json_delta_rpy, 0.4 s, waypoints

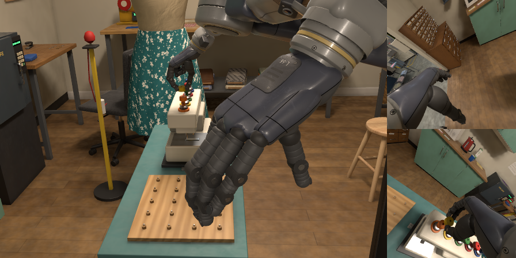R 466 -458 285, 0 -3 -100, 99 -11 0, 18, tips 15 30 124, 24 62 125, 6 63 124, -10 42 56, -22 42 51. L 379 470 451, 0 0 -100, -96 -29 0, 96, tips 15 12 123, 21 -106 124, 4 -106 125, -13 -107 122, -28 -104 102. Base. Camera 437 805 661, 0 -92 -39, -100 2 -4

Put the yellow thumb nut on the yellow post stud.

{"right": {"position": {"x": -7.6, "y": -51.8, "z": -13.7}, "rotation": {"roll": 2.1, "pitch": 0.0, "yaw": 0.5}, "grip": 0.03, "thumb": {"thumb_x": 2.0, "thumb_y": 15.7, "thumb_z": -4.9}, "index": {"index_x": -1.7, "index_y": -8.6, "index_z": -2.9}, "middle": {"middle_x": -0.2, "middle_y": -6.8, "middle_z": -2.8}, "ring": {"ring_x": 0.0, "ring_y": -0.1, "ring_z": 0.3}, "little": {"little_x": 0.4, "little_y": 0.0, "little_z": 0.0}}, "left": {"position": {"x": 0.0, "y": -0.7, "z": -0.1}, "rotation": {"roll": 0.1, "pitch": 0.0, "yaw": 0.0}}, "base": {"forward": -0.1, "left": -0.1, "turn_left": 0.0}}
